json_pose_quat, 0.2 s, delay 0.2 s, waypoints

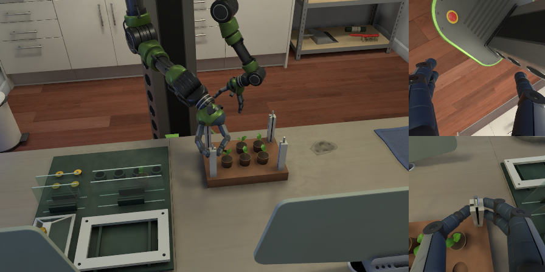R 662 -251 884, 70 -40 -59, -47 -88 3, 15, tips 0 -16 144, 12 16 146, -12 16 146. L 78 217 561, -28 -20 -94, -77 -53 34, 126, tips 0 75 145, 12 -74 147, -12 -74 147. Base. Camera 1385 -709 1640, -67 40 -63, 53 85 -3
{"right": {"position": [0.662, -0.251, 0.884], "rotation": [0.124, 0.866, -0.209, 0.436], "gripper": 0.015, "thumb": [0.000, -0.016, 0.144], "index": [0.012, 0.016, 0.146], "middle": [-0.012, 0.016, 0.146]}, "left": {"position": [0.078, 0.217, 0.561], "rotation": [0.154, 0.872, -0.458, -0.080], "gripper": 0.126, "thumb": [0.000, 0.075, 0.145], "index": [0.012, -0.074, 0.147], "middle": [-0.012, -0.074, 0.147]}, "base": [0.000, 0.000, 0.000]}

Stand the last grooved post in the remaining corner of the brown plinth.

{"right": {"position": [0.662, -0.251, 0.882], "rotation": [0.121, 0.867, -0.208, 0.436], "gripper": 0.024, "thumb": [0.000, -0.021, 0.145], "index": [0.012, 0.022, 0.146], "middle": [-0.012, 0.020, 0.146]}, "left": {"rotation": [0.150, 0.873, -0.457, -0.080]}}
